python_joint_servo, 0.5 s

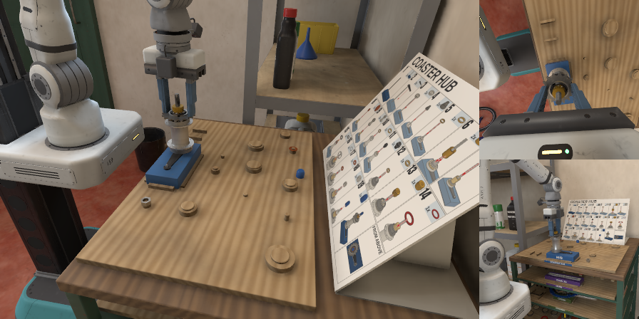R joints 17 0 125 1 56 79, 406 -105 1002, 0 1 -100, 99 -12 0, 47. Torso joints 431. Camera 618 -668 1241, -11 84 -52, 99 16 4
arm.servo_j([0.301, -0.008, 2.176, 0.013, 0.976, 1.385])
arm.gripper.move(0.047)
torso.move(0.431)

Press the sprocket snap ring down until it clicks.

arm.servo_j([0.301, -0.020, 2.166, 0.007, 0.991, 1.397])
